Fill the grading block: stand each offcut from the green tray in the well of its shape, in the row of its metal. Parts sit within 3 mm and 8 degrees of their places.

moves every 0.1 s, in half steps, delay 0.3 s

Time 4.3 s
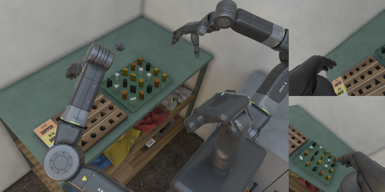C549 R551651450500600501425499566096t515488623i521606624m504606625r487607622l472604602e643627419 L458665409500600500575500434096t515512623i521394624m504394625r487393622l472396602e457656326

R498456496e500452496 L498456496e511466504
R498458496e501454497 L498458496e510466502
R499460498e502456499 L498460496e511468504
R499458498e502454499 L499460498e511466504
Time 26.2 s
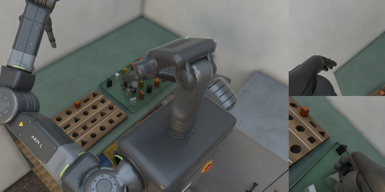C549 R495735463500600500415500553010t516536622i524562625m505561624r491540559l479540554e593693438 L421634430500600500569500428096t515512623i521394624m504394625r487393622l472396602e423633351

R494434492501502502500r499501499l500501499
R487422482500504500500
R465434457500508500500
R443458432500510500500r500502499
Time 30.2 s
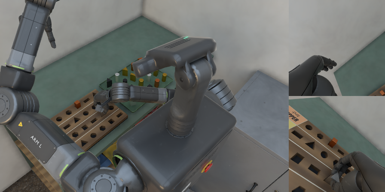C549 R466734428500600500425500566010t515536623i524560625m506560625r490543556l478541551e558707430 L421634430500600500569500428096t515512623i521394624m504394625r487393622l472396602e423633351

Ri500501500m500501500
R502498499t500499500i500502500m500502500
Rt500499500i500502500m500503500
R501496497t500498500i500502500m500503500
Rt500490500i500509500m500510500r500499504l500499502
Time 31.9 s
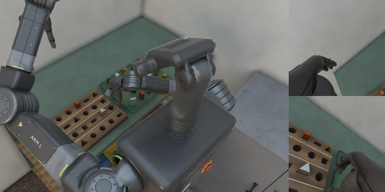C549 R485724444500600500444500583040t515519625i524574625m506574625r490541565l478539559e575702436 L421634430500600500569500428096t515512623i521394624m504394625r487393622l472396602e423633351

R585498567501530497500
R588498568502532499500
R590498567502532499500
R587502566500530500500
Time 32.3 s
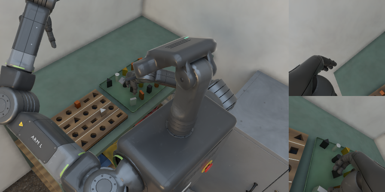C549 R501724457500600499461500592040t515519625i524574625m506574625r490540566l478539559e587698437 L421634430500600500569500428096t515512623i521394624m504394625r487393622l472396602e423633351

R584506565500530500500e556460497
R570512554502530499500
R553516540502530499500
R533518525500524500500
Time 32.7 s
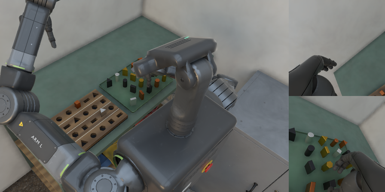C549 R522725474500600500485500599040t515519625i524574625m506574625r490540566l478539559e604689436 L421634430500600500569500428096t515512623i521394624m504394625r487393622l472396602e423633351

R519514513499516498500
R508506503501508497500
R502500499502504499500
hold
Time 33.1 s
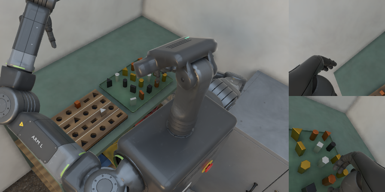C549 R532728482499600500503500600040t515519625i524574625m506574625r490540566l478539559e607688435 L421634430500600500569500428096t515512623i521394624m504394625r487393622l472396602e423633351

hold
hold
hold
hold
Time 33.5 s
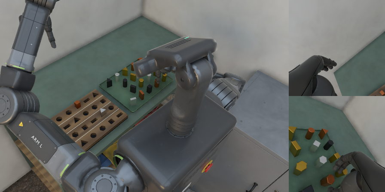C549 R533729483500600500507500600040t515519625i524574625m506574625r490540566l478539559e606688434 L421634430500600500569500428096t515512623i521394624m504394625r487393622l472396602e423633351

R498496496
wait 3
R497514499500498500500t500506500i499495500m500495500
R497530499500496500500t500512500i499489500m500489500
R498530496t500509500i500492500m500492500
R501520497t501507498i500497499m500497499
R499508498t502514495i499495498m500495497r500500497l501500498
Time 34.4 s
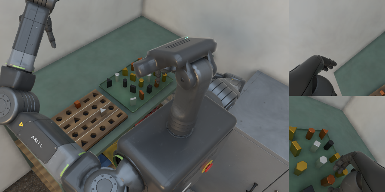C549 R532731483500600500506500600034t515523625i524571625m506571625r490540566l478539559e606689434 L421634430500600500569500428096t515512623i521394624m504394625r487393622l472396602e423633351

Rt502516495i499493498m499494497
Rt501511497i499494498m500495498r500500497l501500497
Rt501512497i499492498m500495499r500500497
Rr500500497l500500498
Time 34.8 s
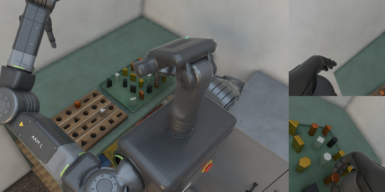C549 R532735483500600500505500600018t515532623i523565625m506564624r490540564l479539558e606691433 L421634430500600500569500428096t515512623i521394624m504394625r487393622l472396602e423633351

Rt501514496i499490498m500494499r500500497l500500498
R499494498t501515495m500493498r500500497l500501498
R499488498t502516495i498489497l500501498
R501474497t502517495m499492497r500501498l500501498
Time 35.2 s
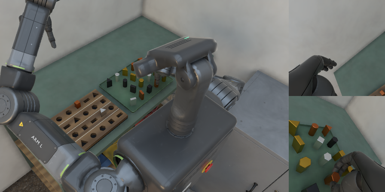C549 R532735483500600500505500600017t515532623i524565625m506563624r490540561l479539555e606691433 L421634430500600500569500428096t515512623i521394624m504394625r487393622l472396602e423633351

R498454496500498500500t502518494i498489497l500501498
R493434494500488500500t502520493i498488496m500491496r500501498
R481420487500478500500m500492497r499501499l500501499
R451432474500468500500t502518494r499501499
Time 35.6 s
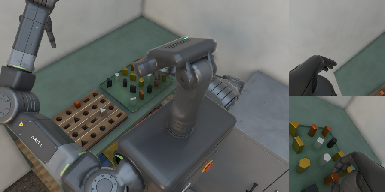C549 R532733483500600500505500600016t515532624i524564625m506563624r490540558l479541553e606690433 L421634430500600500569500428096t515512623i521394624m504394625r487393622l472396602e423633351

R422456459500464500500m500493497r499501499
R402480448500464500500
R397490448500466500500t502516495i499489497r500501499e428530515
R396496446501470502500i499490497m500494498e423530513
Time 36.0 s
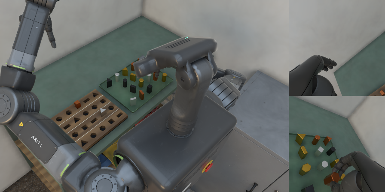C549 R525719480500600500487500599016t514532624i523564625m506562624r490542556l478542551e602687438 L422634430500600500569500428096t515512623i521394624m504394625r487393622l472396602e423633351

R399496447501474502500e416530509
R399498447500478500500t502515495e410528506
R397496448500480500500
R396496446501482502500t502514496i498491497m500495498
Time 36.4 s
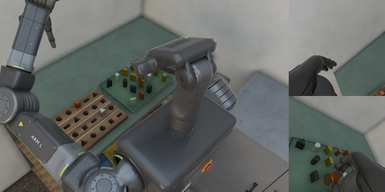C549 R506717470500600500466500594016t514532624i524564625m506562624r490543556l478542551e590692440 L421634430500600500569500428096t515512623i521394624m504394625r487393622l472396602e423633351

R399496447501484502500t502513496
R398496445500486500500
R396496446500486500500
R399496447501488502500
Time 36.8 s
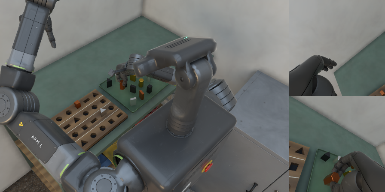C549 R484717459500600500453500588016t514532624i524564625m506562625r490543556l478542551e570698440 L421634430500600500569500428096t515512623i521394624m504394625r487393622l472396602e423633351

R397496448501490502500e408492480
R400496449500492500500e409486478
R399496447500492500500e408484471
R399498447499492503500
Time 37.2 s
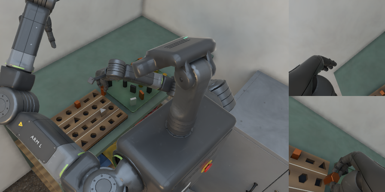C549 R463717448501600500444500583016t515532624i524564625m506562625r490543556l478542551e549699437 L421634430500600500569500428096t515512623i521394624m504394625r487393622l472396602e423633351

R402498448501494502500
R419502458501494502500
R438504465
R460506479501496502500
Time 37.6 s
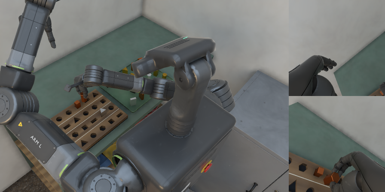C549 R438718435501600500439501579016t515532624i524564625m506562625r490543556l478542551e525695428 L421634430500600500569500428096t515512623i521394624m504394625r487393622l472396602e423633351

R477506488
hold
R501498497
hold
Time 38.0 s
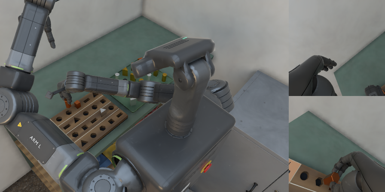C549 R426719429501600500436500577016t515532624i524564625m506562625r490543556l478542551e517692423 L421634430500600500569500428096t515512623i521394624m504394625r487393622l472396602e423633351

hold
R502496499
hold
hold
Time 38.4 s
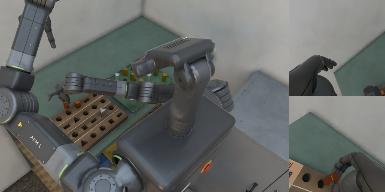C549 R425720429500600500436500577016t515532624i524564625m506562625r490543556l478542551e517693422 L421634430500600500569500428096t515512623i521394624m504394625r487393622l472396602e423633351

R504496500
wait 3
R502516499500514500500
R504534498500528500500e491500489
R503540497500522500500e496494500
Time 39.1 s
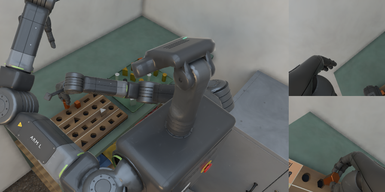C549 R425720429500600500436500577016t515532624i524564625m506562625r490543556l478542551e517693422 L421634430500600500569500428096t515512623i521394624m504394625r487393622l472396602e423633351

R502534499e502498504
R503530501
R504524500
R504518498
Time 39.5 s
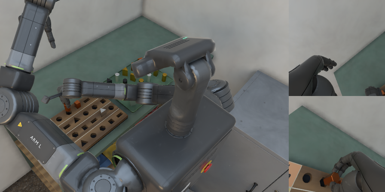C549 R425727428500600500447500585016t515532624i524564625m506562625r490543556l478542551e516693421 L421634430500600500569500428096t515512623i521394624m504394625r487393622l472396602e423633351

R502516499
R502508499
R502502499
R502498499
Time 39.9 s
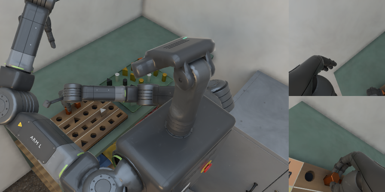C549 R426733429500600500447500585016t515532624i524564625m506562625r490543556l478542551e517695420 L421634430500600500569500428096t515512623i521394624m504394625r487393622l472396602e423633351

hold
hold
R502498499t501510497i499493498m500496498
R502500499t500503499i500498499m500498499
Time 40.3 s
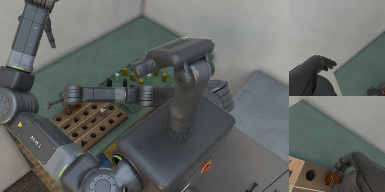C549 R426734429500600500447500585016t515532624i524564625m506562625r490543556l478542551e517695420 L421634430500600500569500428096t515512623i521394624m504394625r487393622l472396602e423633351

R502498499t500499500i500501500m500501500
R502496499t500499500i500502500m500502500
R502494499t500499500i500502500m500502500
R502490499t500498500i500502500m500503500
R502478499t500494500i500505500m500505500r500499501l500499501
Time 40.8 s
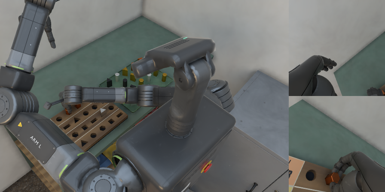C549 R426734429500600500447500585019t514530624i524565625m506563624r490543556l478542551e517695420 L421634430500600500569500428096t515512623i521394624m504394625r487393622l472396602e423633351

R506464499t501494500i500504500m500505500r500497503l500500503
R527456505500502500500m500504501r500498506l500499504
R550456513r500499504
R574470519500504500500r500500503l501498505
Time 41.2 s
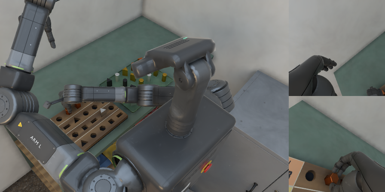C549 R425731429500600500447500585027t514526624i524569625m506567624r490542556l478541552e517694421 L421634430500600500569500428096t515512623i521394624m504394625r487393622l472396602e423633351

R591486522500506500500r500501504l501498503e570518538
R598496523500506500500r500500504l501499503e579518539
R598498523499504498500r500500502
R600500523499506498500r500500502l500500501
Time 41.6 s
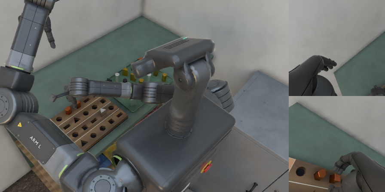C549 R437724432500600500449499586032t515523624i524570625m506570625r490540562l478540557e527697428 L421634430500600500569500428096t515512623i521394624m504394625r487393622l472396602e423633351

R598500523
R598500523499506498500
R597498524499506498500
R598498523500506500500e594494519
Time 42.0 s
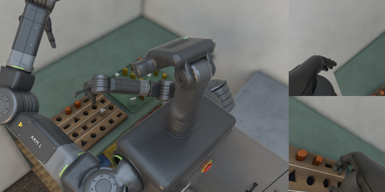C549 R455724437500600500452500588033t515523624i524571625m506570625r490540565l479539559e541700433 L421634430500600500569500428096t515512623i521394624m504394625r487393622l472396602e423633351

R598500522500504500500
R596502522500504500500
R593508521499506498500
R581512518499506498500
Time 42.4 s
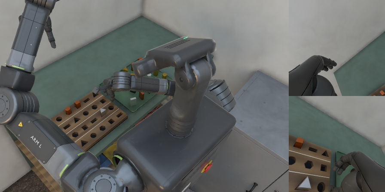C549 R478724443499600500456499590033t515523624i524571625m506570625r490540566l478539559e566700438 L421634430500600500569500428096t515512623i521394624m504394625r487393622l472396602e423633351

R563518513499504498500
R542518510500504500500
R522514505
R509508500
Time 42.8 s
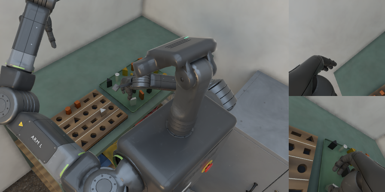C549 R495726447500600500459500591033t515523624i524571625m506570625r490540566l478539559e581698439 L421634430500600500569500428096t515512623i521394624m504394625r487393622l472396602e423633351

hold
hold
hold
hold
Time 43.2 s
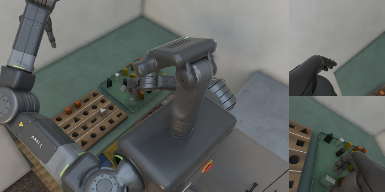C549 R501729449500600500460500592033t515523624i524571625m506570625r490540566l478539559e588696438 L421634430500600500569500428096t515512623i521394624m504394625r487393622l472396602e423633351

hold
R498498496
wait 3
R499514498t500505500i500495500m500494500
R498528496t500510500i500490500m500489500
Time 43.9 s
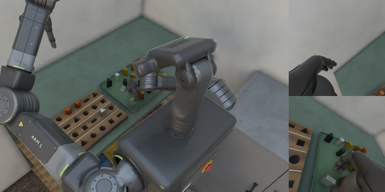C549 R501729449500600500460500592033t515523624i524571625m506570625r490540566l478539559e588696438 L421634430500600500569500428096t515512623i521394624m504394625r487393622l472396602e423633351

R498528496t500511500i500489500m500488500e503504497
R499518498t500510500m500494499
R501508497t500502500i500495500m500496499
Rt500499500i499500500m500499500
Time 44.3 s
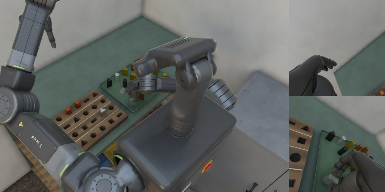C549 R501733449500600500460500592019t515530624i524564625m506562626r490540566l478539559e589697437 L421634430500600500569500428096t515512623i521394624m504394625r487393622l472396602e423633351

Rt501508497i499496498m500495498r500500499l501500499
Rt502519493i498492497m500491496r500500497l501500497
R499498498t502524491i498489496m499489495
Rt502522491i498489496m499489495r500500497l501500497
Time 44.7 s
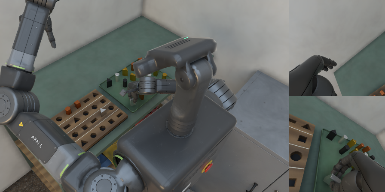C549 R501735449500600500460500592010t515534624i524559625m506558625r490540566l478539559e589697437 L421634430500600500569500428096t515512623i521394624m504394625r487393622l472396602e423633351

R499494498t502522491i498488495m499488494r500500497l501501498
R499488498l501501498
R501474497r500500497l500500498
R498458496t502521491i498488496m500489495l500500498
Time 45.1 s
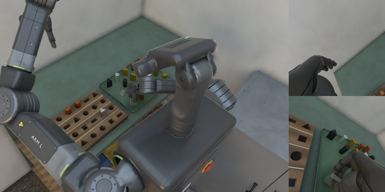C549 R501735449500600500460500592007t515536623i523558625m506557625r490540562l479539556e589697436 L421634430500600500569500428096t515512623i521394624m504394625r487393622l472396602e423633351

R492436493502488499500t502521492i498489496r500501497l500500498
R483424486500476500500
R458436471500472500500t502519493r500501498l500501499
R433456454500470500500t501518493i498490496m498490495r500501498l500501499
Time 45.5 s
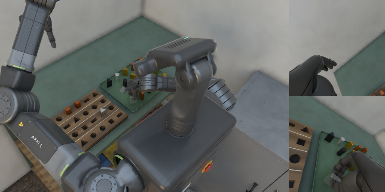C549 R501729449500600500459500591007t515536623i523558625m507557625r490540559l479540553e588696438 L421634430500600500569500428096t515512623i521394624m504394625r487393622l472396602e423633351

R419478442500472500500t501517494i499491497e415514506
R414490440500476500500m499491496r499501499l500501499e410514499
R414498442500482500500r499502499e408516491
R414498442500484500500t501517494e407516485
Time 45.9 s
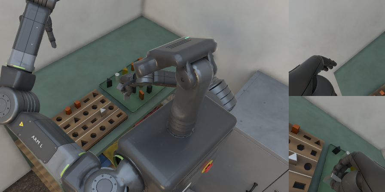C549 R488717440500600500439500579007t515536624i523558625m506557625r490542556l479541551e575696441 L421634430500600500569500428096t515512623i521394624m504394625r487393622l472396602e423633351

R415500439500486500500e408512480
R419500442501490502500e413508478
R429504449501492502500t501516494i498493497m499492496
R442506460500492500500
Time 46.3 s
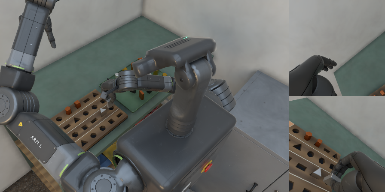C549 R470718428501600500430501571007t515535624i524557625m506557625r490543556l478542551e555699438 L421634430500600500569500428096t515512623i521394624m504394625r487393622l472396602e423633351

R463508471
R478506481501496502500t502517494i499491497m500491496
R492502493t502519493m500490496
R498500496i498490496m500490495
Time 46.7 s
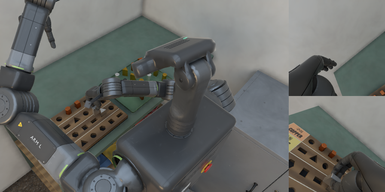C549 R458719420501600500426501568007t515535624i523558625m506557625r490543556l478542551e544700435 L421634430500600500569500428096t515512623i521394624m504394625r487393622l472396602e423633351

hold
Rt502518493i498491497
hold
hold
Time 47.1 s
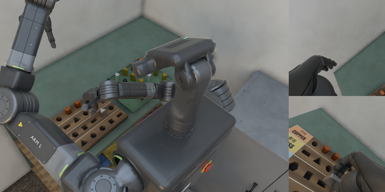C549 R456720418500600500426500567007t515535624i523557625m506557625r490543556l478542551e541700433 L421634430500600500569500428096t515512623i521394624m504394625r487393622l472396602e423633351

R503498501
Rt501517494m499491496
hold
hold
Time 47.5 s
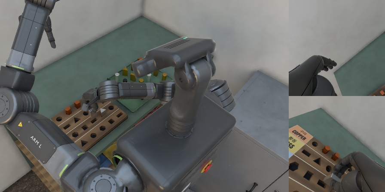C549 R456720418500600500426500567007t515535624i524558625m506557625r490543556l478542551e542700433 L421634430500600500569500428096t515512623i521394624m504394625r487393622l472396602e423633351

R500516500500496500500t501516494i499492497m500492496
R500536500500490500500
R500542500t501515494
R502536499i498493497
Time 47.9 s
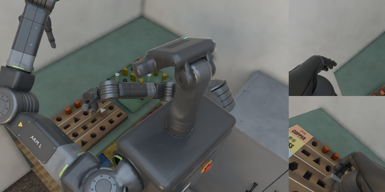C549 R456720418500600500425500567007t515535624i524558625m506557625r490543556l478542551e542700433 L421634430500600500569500428096t515512623i521394624m504394625r487393622l472396602e423633351

R502528499
R502524499t502517494i498492497m499491496
R501520497t502519493i498491497m499490495
R502516499t502520493
